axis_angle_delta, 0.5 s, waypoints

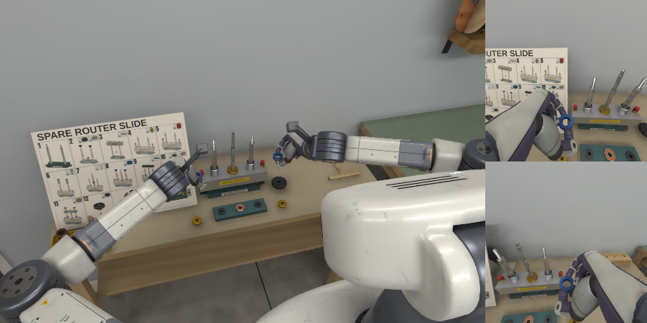R 652 -108 191, 22 52 -82, 92 -38 0, 15, tips 17 24 107, 17 65 108, 7 43 68, -10 41 60, -21 40 54. L 646 128 168, 20 -53 -82, -94 -35 0, 15, tips 17 -25 106, 18 -65 108, 7 -44 68, -10 -41 60, -21 -40 54. Base. Camera -32 203 890, 69 -21 -70, -26 -97 4

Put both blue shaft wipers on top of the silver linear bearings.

right position: 7.6 5.1 3.8; rotation: -0.09 0.10 -0.99 0.3; gripper: 1.3; thumb: 0.0 0.1 -0.1; index: 0.0 -0.2 -0.1; middle: 0.0 0.0 0.0; ring: 0.0 0.0 0.0; little: 0.0 0.0 0.0
left position: 5.9 -5.5 6.1; rotation: 0.02 -0.04 1.00 1.9; gripper: 1.3; thumb: 0.0 -0.2 0.0; index: 0.1 0.2 -0.1; middle: 0.0 0.0 0.0; ring: 0.0 0.0 0.0; little: 0.0 0.0 0.0
base: 0.0 0.0 0.0
